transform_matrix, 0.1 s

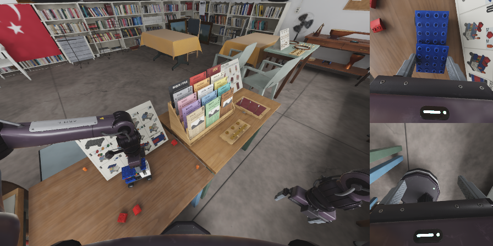R 237 -451 104, -1 0 -100, -63 -77 0, 110. L 420 232 126, -2 7 -100, 95 32 0, 63. Base. Head 0 46. Camera 136 -2 717, 70 0 -72, 0 -100 0
right matrix: 0.773 -0.634 -0.006 0.237 -0.634 -0.773 0.005 -0.451 -0.008 0.000 -1.000 0.104; gripper: 0.110
left matrix: -0.317 0.948 -0.021 0.420 0.945 0.318 0.072 0.232 0.075 0.003 -0.997 0.126; gripper: 0.063
base: 0.000 0.000 0.000
head: -0.001 0.798

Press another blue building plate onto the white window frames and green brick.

right matrix: 0.773 -0.634 -0.005 0.236 -0.634 -0.773 0.003 -0.451 -0.006 0.001 -1.000 0.104
left matrix: -0.375 0.927 -0.027 0.422 0.924 0.376 0.069 0.225 0.074 0.001 -0.997 0.119; gripper: 0.053
head: 0.001 0.800
